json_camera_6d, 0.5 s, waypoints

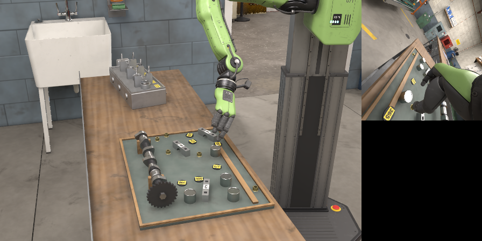R 115 40 1343, -36 88 31, 13 37 -92, 29, tips 15 16 124, 15 77 125, 7 44 74, -10 41 66. Base. Camera 1562, -1 -90 -43
{"arm": {"position": [0.115, 0.040, 1.343], "rotation": [0.923, 0.295, 0.249, 0.128, 0.373, -0.919], "gripper": 0.029, "thumb": [0.015, 0.016, 0.124], "index": [0.015, 0.077, 0.125], "middle": [0.007, 0.044, 0.074], "ring": [-0.010, 0.041, 0.066]}, "base": [0.000, 0.000, 0.000]}

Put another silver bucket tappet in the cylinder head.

{"arm": {"position": [0.116, 0.060, 1.352], "rotation": [0.921, 0.300, 0.247, 0.131, 0.358, -0.924], "gripper": 0.029, "thumb": [0.015, 0.016, 0.124], "index": [0.015, 0.078, 0.125], "middle": [0.007, 0.044, 0.073], "ring": [-0.010, 0.041, 0.066]}, "base": [0.000, 0.000, 0.000]}
